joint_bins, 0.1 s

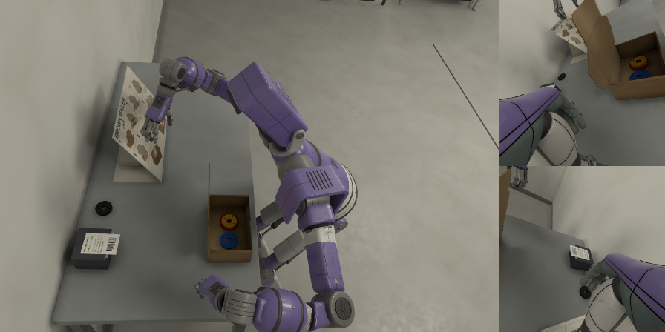R joints 86 65 -21 116 94 -92 -1, 453 -251 1063, 0 0 -100, 71 71 0, 82, tips 15 -2 125, 21 95 126, 4 95 125, -13 96 121. L joints 36 70 16 109 105 -91 -46, 401 349 964, 0 0 -100, -39 92 0, 41, tips 15 -19 124, 21 -75 125, 4 -75 125, -12 -76 121. Torso joints 374. Base. Camera 538 721 2054, -27 -58 -77, -95 30 11

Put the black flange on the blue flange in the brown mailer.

128 124 124 129 121 130 134 220 128 128 128 128 128 128 128 128 128 128 128 128 128 128 128 128 128 128 128 109 128 128 128 128 128 128 128 128 128 128 128 128 128 128 128 128
